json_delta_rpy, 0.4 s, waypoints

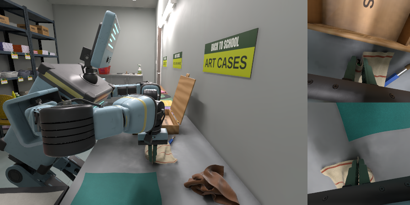R 478 -216 29, 1 6 -100, -99 -10 -1, 4. L 454 5 29, 0 -2 -100, 99 10 0, 14. Base. Camera 495 -791 398, -3 97 -23, 100 3 2

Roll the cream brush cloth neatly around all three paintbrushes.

{"right": {"position": {"x": -4.0, "y": -0.1, "z": -2.0}, "rotation": {"roll": 0.0, "pitch": 0.1, "yaw": 0.1}, "grip": 0.00}, "left": {"position": {"x": -4.0, "y": -0.1, "z": -2.0}, "rotation": {"roll": 0.0, "pitch": 0.1, "yaw": 0.0}, "grip": 0.00}, "base": {"forward": 0.1, "left": 0.2, "turn_left": 0.0}}
